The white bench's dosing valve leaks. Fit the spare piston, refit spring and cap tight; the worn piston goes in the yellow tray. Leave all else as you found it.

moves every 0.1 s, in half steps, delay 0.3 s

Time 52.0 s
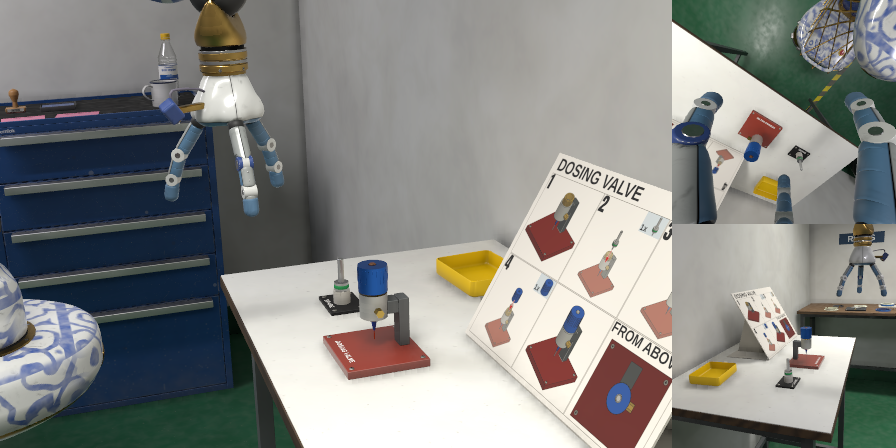C517 R463563520499600500464500593142t500418647i571541647m429541647e383490532

hold
R502500501500508500500t500506500i495497500m505497500
R504502501500520500500t500512500i490494500m510494500
R508504503500542500500t500511500i490494500m510494500
R512504504500568500500t500509499i491495499m509495499
R518506507500590500500t500506500i491495500m509495500
R524508509500602500500t500505500i490495500m510495500
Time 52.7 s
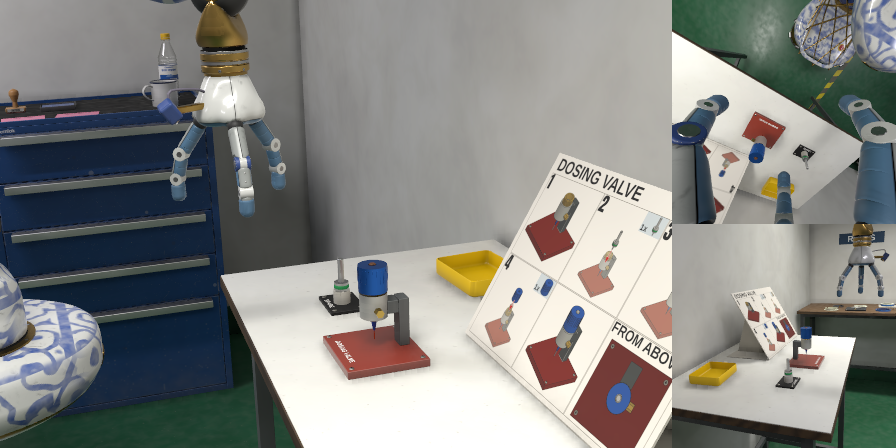C517 R463563520499600500475500597130t500427647i563536647m437536647e384490532

R528510512500608500500t500506500i490494500m510494500
R534512515500612500500t500507500i490494500m510494500
R540514517501612498500t500508500i490494500m510494500
R543518516500612497500t500508500i490494500m510494500
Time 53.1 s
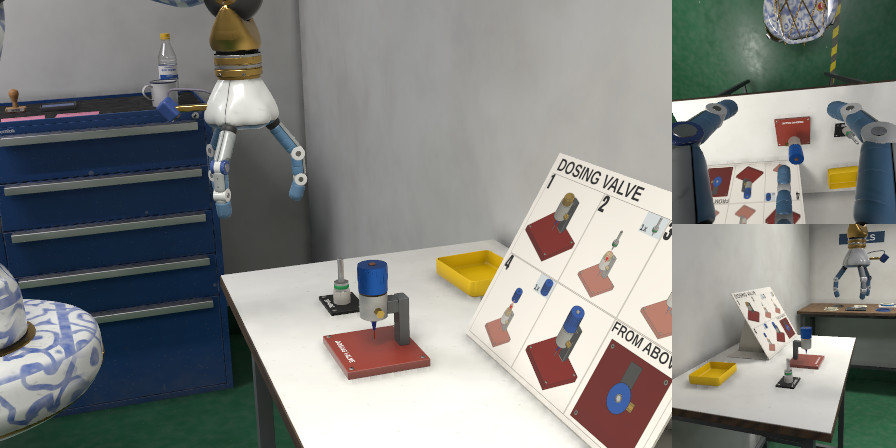C517 R468565522499600500543500590107t500435647i552530647m448530647e388491534

R546518519498610499500t500508500i496498500m504498500e547522537
R548518520500610500500t500508500i496497500m504497500
R548518520501610498500t500508500i497498500m503498500
R546518519501612498500t500500499i499499500m501499500
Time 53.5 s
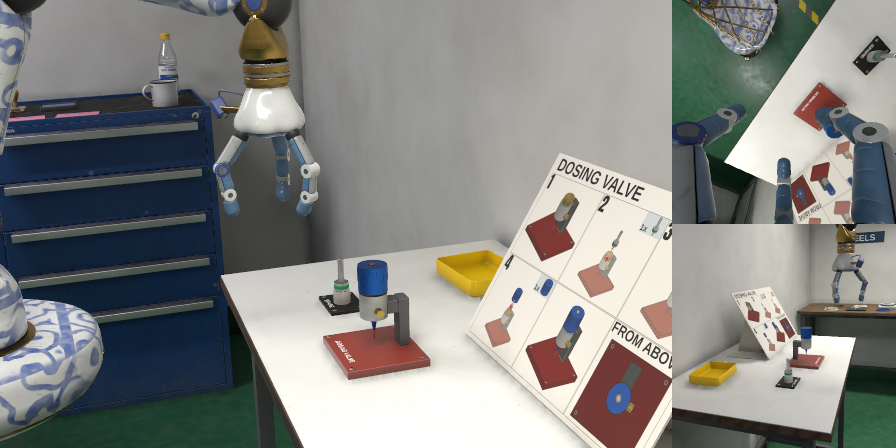C517 R475568525500600500593500537085t500444647i541524647m458524647e396494539

R546520519501610498500t500507499i488493498m512494498
R548522520500610497500t500503500i499500500m501500500
R545522518498610499500t500505501e546542539
R543524516500610500500
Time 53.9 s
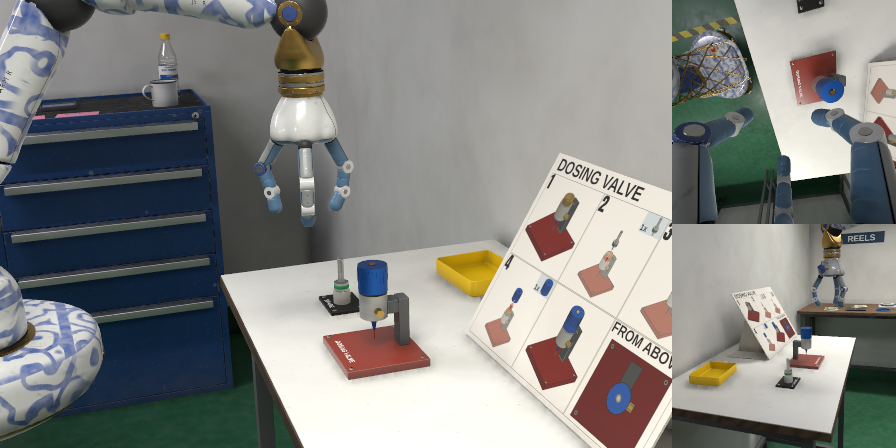C517 R487572530499600500584501445074t500452646i538521647m462521647e408500548

R539526516501612498500i502501500m498501500
R534526512500612497500t500501500
R527524511500610497500
R525526510500610497500
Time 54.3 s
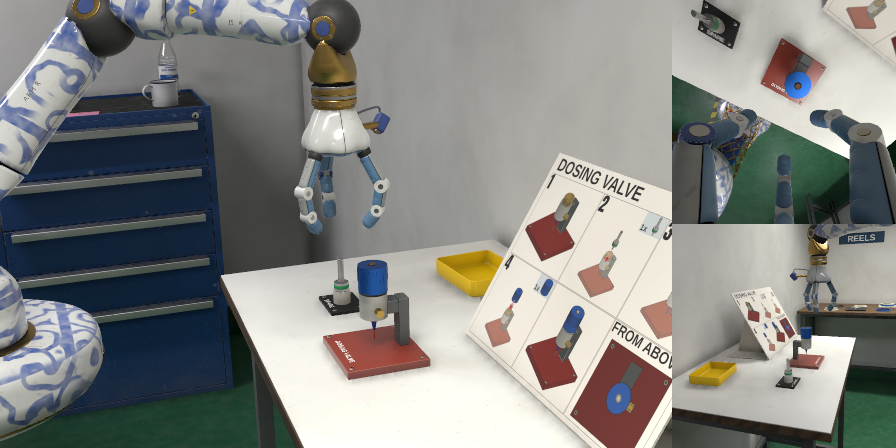C517 R497578534499600500515500401069t500457647i536521647m464521647e418510556

R522524507501612498500e524538524
R518522507501610498500e523538523
R513522506500610500500
R510518503500610500500
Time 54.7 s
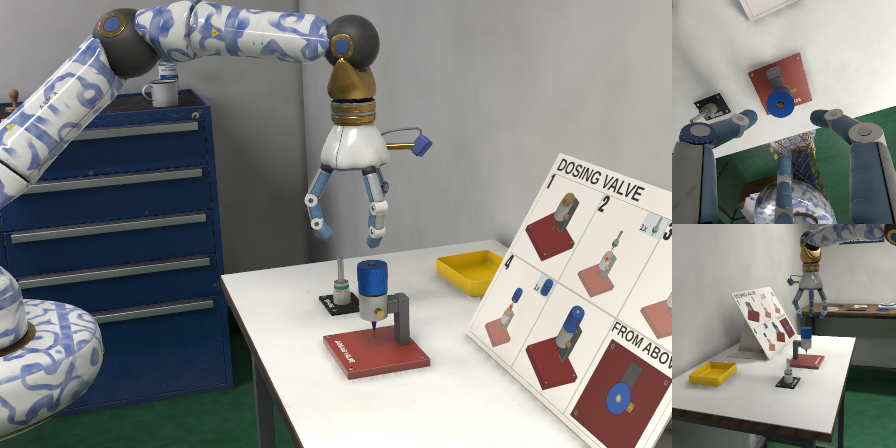C517 R503583537500600500436500424069t500457647i536521647m463521647e425518560

R507514501500596500500
R504512501500576500500
R504508501498550499500
R502504501498526499500
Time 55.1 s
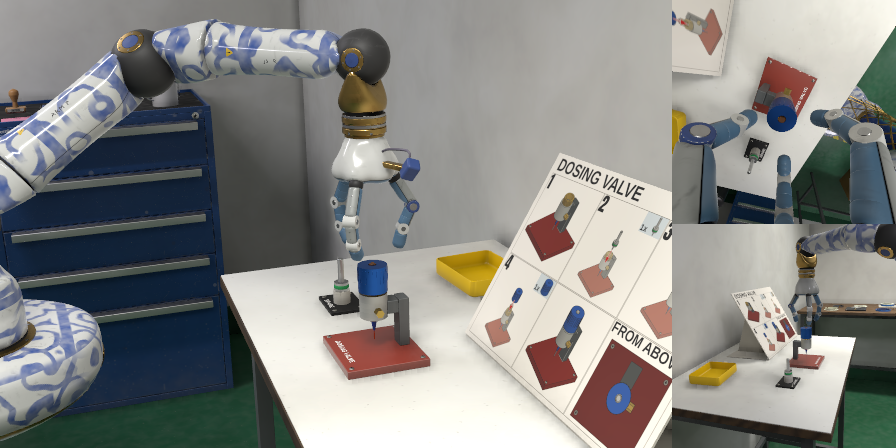C517 R506588538499600500400499496069t500457647i536521647m463521647e429526565

R500502500
R500502500
R502500501502500501500
R500500500
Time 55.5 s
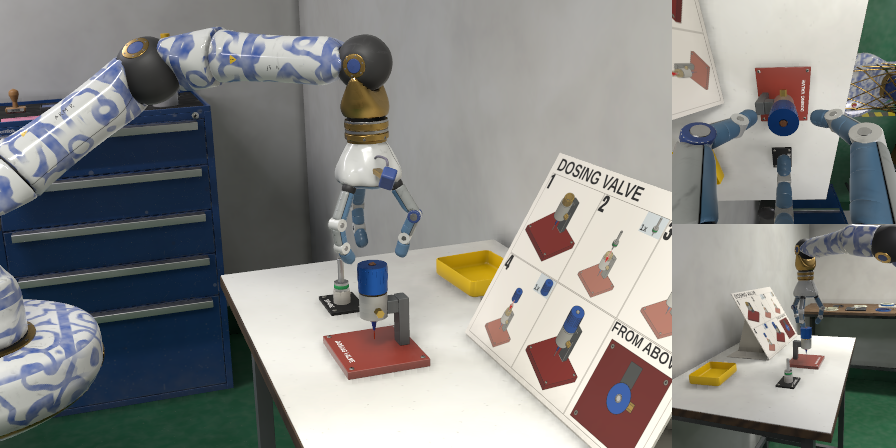C517 R507589538500600500404500528069t500457647i536521647m463521647e431528566

hold
hold
R500500500t500501500i499500500
R500510497t500506500i496497500m504497500
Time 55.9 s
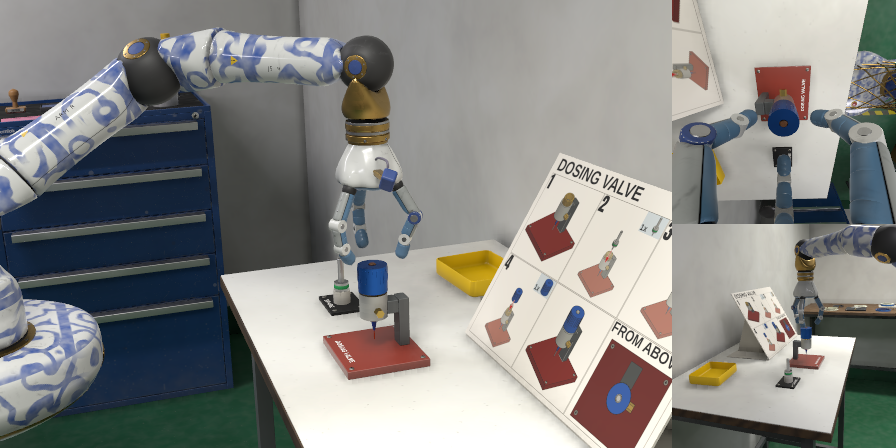C517 R507590538499600500404499528069t500457647i536521647m463521647e431529566

R501522496500502500500
R501534496t500506500i496497500m504497500
R500540497t500506500i495498500m505498500e506518512
R500532500t500506500i495498500m505498500
R500520500t500506500i495498500m505498500
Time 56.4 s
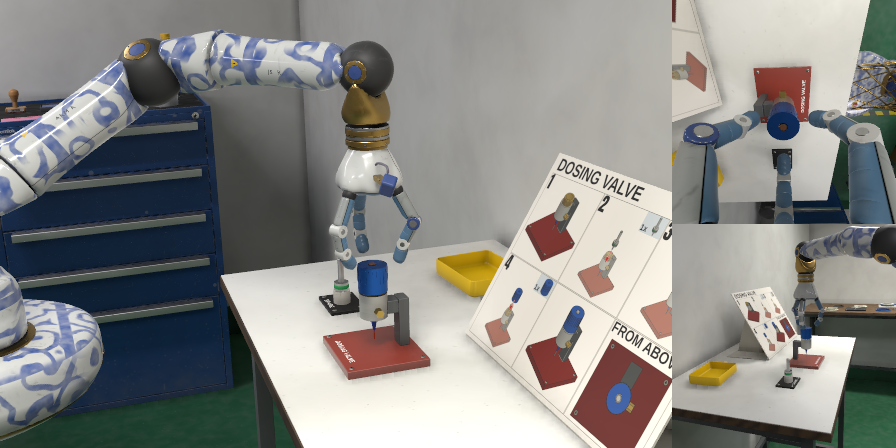C517 R507591538499600500404499528064t500461647i535520647m465520647e431529566

R498510499t500506500i496497500m504497500
Rt500506500i496497500m504497500
Rt500506500i496497500m504497500
Rt500501499i495497500m505498500
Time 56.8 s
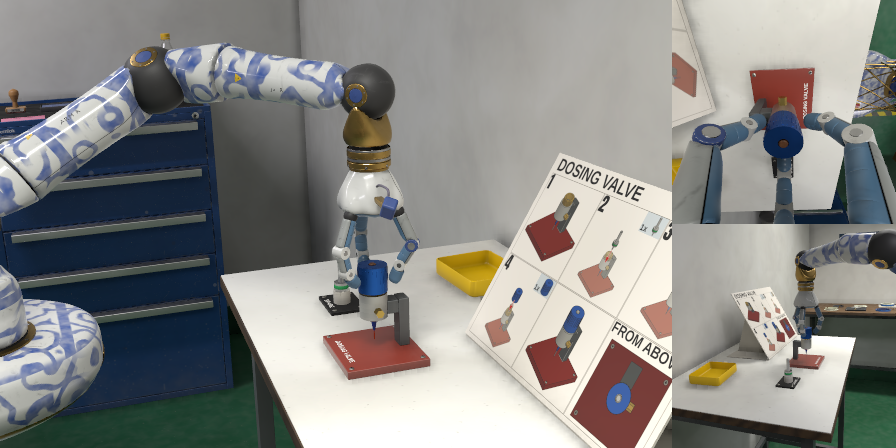C517 R507599537499600500404499529049t500469647i529517647m471517647e432532568

Rt500500499i495498500m505498500
Ri495498500m500500499
Rt500509498i493496497m508495497
Rt500519493i481489490m521488490
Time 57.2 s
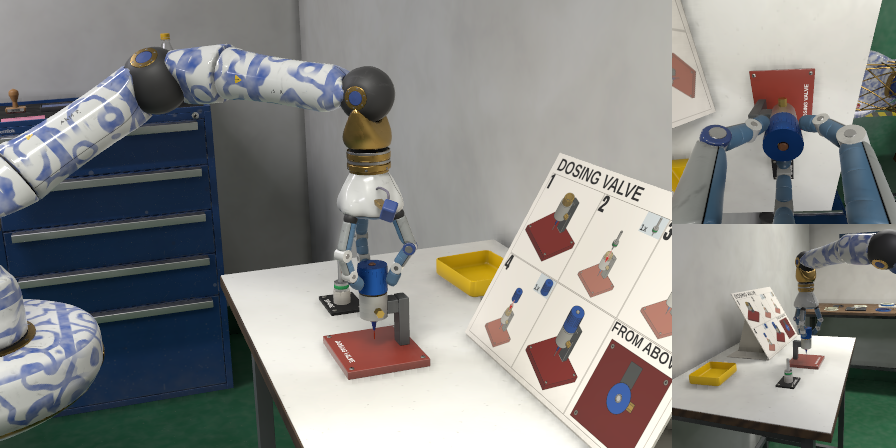C517 R507599537499600500404499529040t500473648i524513647m475514647e432532568

R502498501500496500500t500522491i477487487m525486487
R500498500500486500500
R500498500501474498500
R500498500503454500500t500522490i476484485m527485485
R500498503500432500500t500525488i474481483m531484482
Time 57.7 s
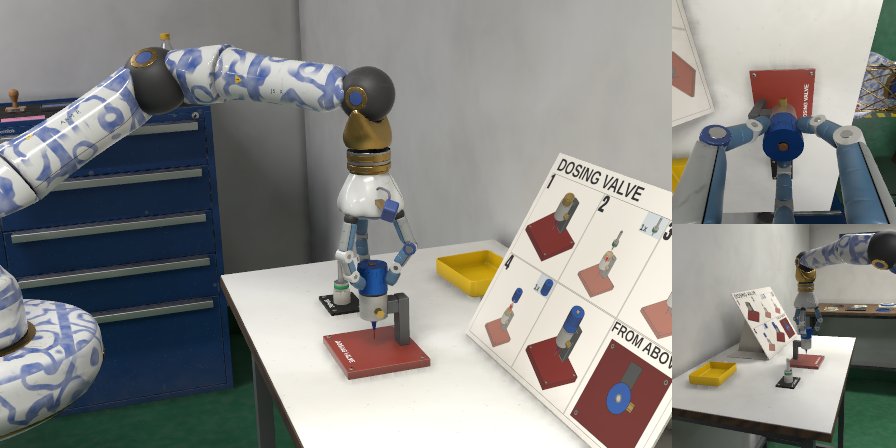C517 R507599537499600500404499527035t500474647i521513646m477513646e432532568

R500496503500408500500t500527486i474478480m535484479
R500496503500392500500e496484486
R499496502500384500500m535484479
R499496502500384500500i472480480
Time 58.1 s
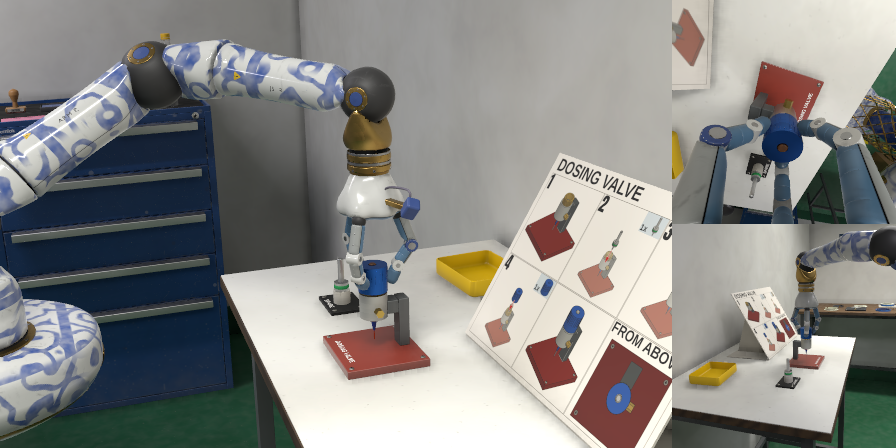C517 R507599537500600500401500486035t500474647i519514646m475511646e432530566

R498496499500384500500
R498498499500384500500i470481479m531481479
R498496499500386500500e497484482
R498496499500386500500
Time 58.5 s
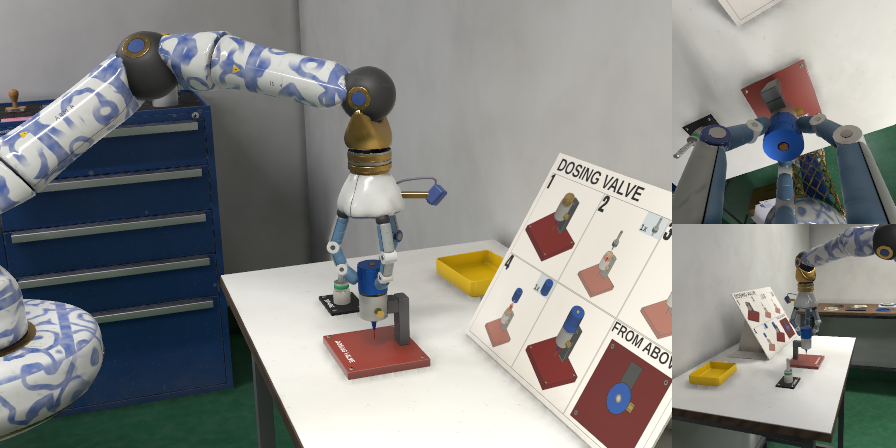C517 R507599537499600500446500416035t500474646i522511646m478514646e431526562

R498498499500386500500
R498496499500386500500
R498496499500384500500i469482479m530480480
R497496498502384501500e496488479
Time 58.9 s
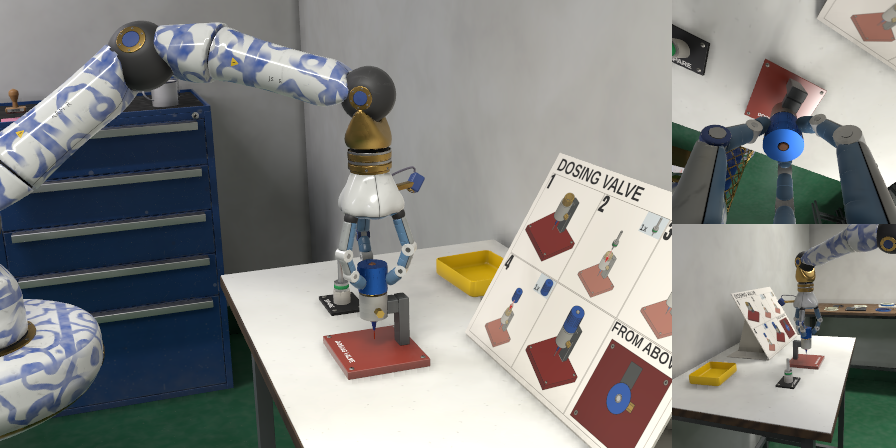C517 R507599537499600500531500405035t500474646i522511646m478514646e430522558

R498496496502386501500
R498496496500386500500
R498496496500386500500
R498496496500386500500
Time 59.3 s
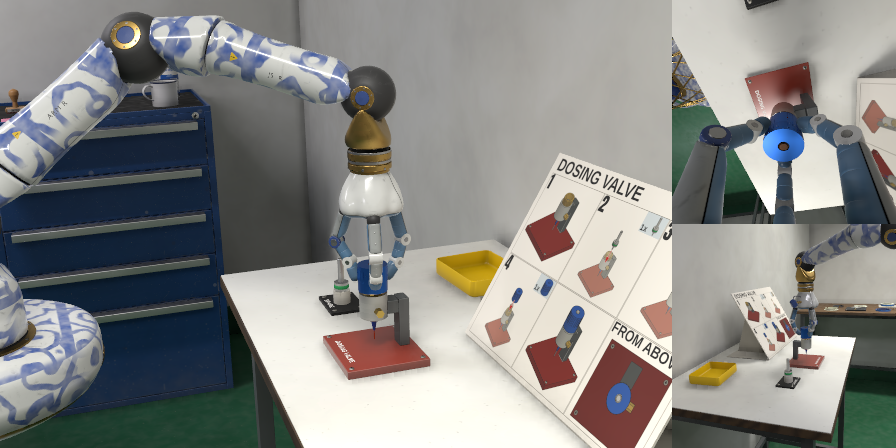C517 R507599538499600500593501463035t500475646i522512646m478514646e430519553

R498496496500386500500
R498496496500384500500
R499496494500386500500e499496479
R499496494500386500500
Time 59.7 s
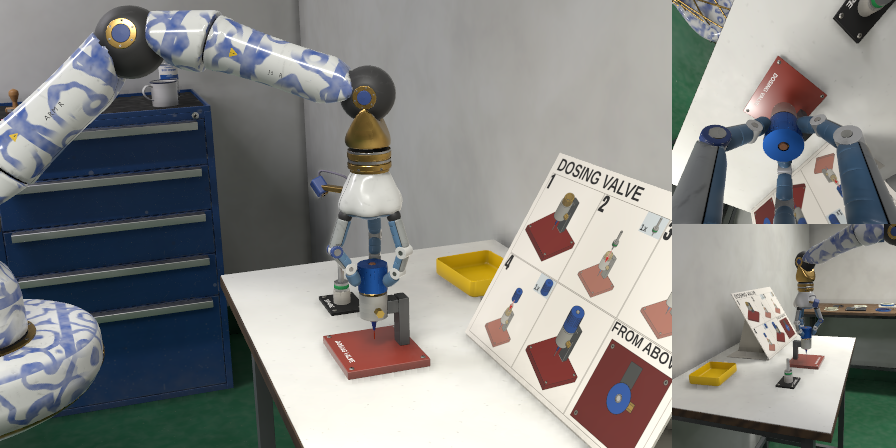C517 R507599538499600500588501547035t500475646i522512646m478514646e429517548

R499496494500386500500
R499496494500386500500m530479479
R501496496500386500500
R501496496500386500500
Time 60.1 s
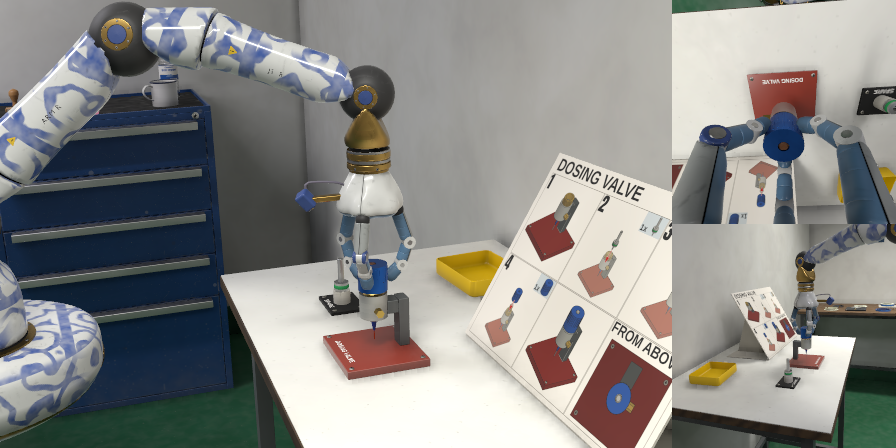C517 R507599538499600500520500598035t500475646i521512646m478514646e429516543

R501496496500386500500e499496482
R501496496500386500500
R501496496500384500500
R501496496500392500500
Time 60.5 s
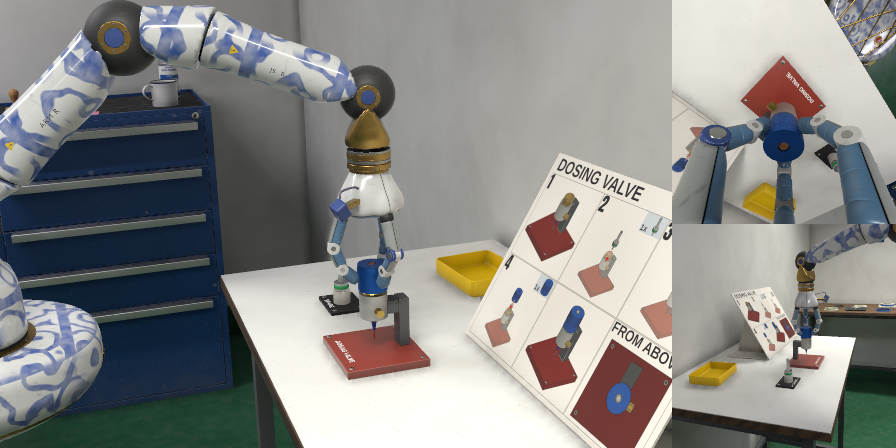C517 R507599537499600500438499578035t500475646i521513646m477514646e429515537

R500496497500434500500
R500496497500478500500
hold
hold
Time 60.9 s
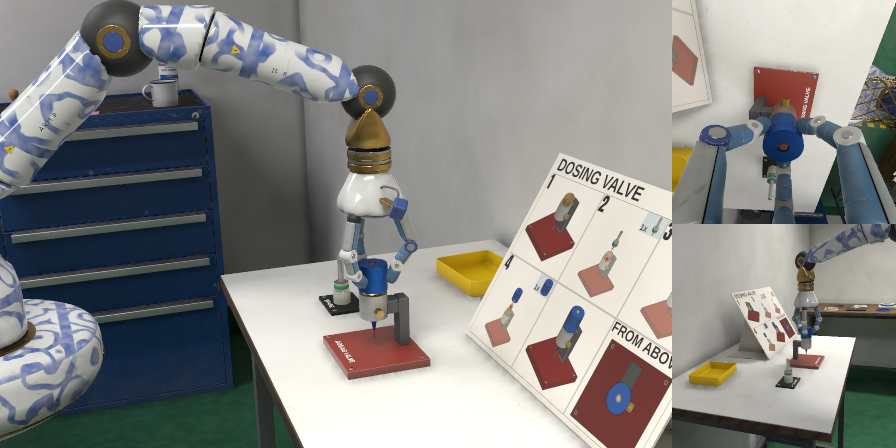C517 R507599537499600500400499509035t500475646i520513646m476513646e429514532

R498496499500504500500t500521491i478484486m525484486
Rt500507498i492494497m509494497e499500489
R500498500500508500500t500499500i500501500m499500500
R500498500500520500500i501501500m499501500
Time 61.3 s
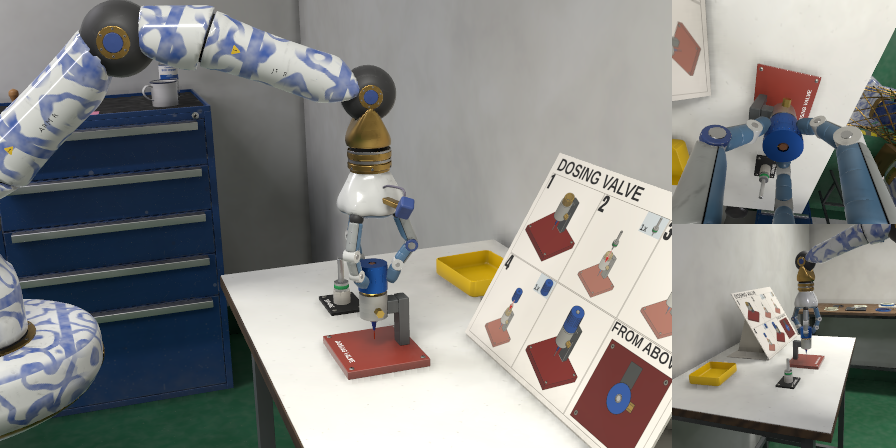C517 R507599537499600500400499505035t500475646i520513646m476513646e429514532

R499498502500556500500t500499499m499501499
R499500502500594500500t500498499i501501499m499500499
R500500500500610500500t500495500i504503500m496502500
R502500501500614500500i506503500m496502500
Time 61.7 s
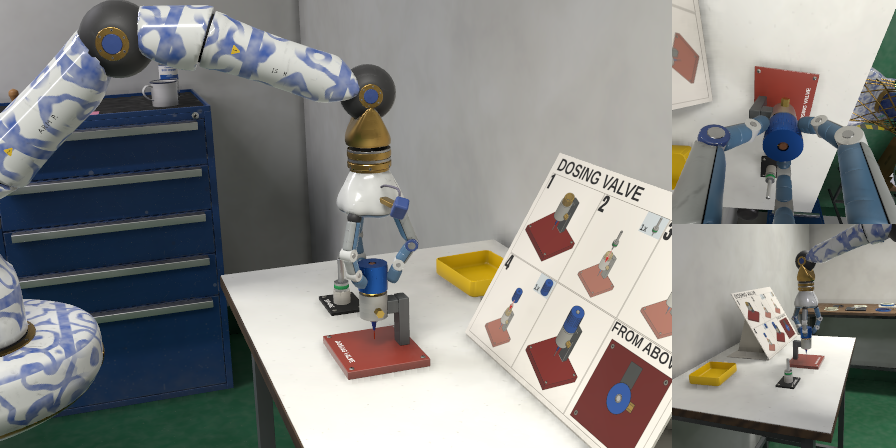C517 R507599537499600500402499518040t500472647i522514647m474515647e429515531

R499500502500614500500m498501500
R499500502500614500500
R500500500500614500500
R500500500499612502500
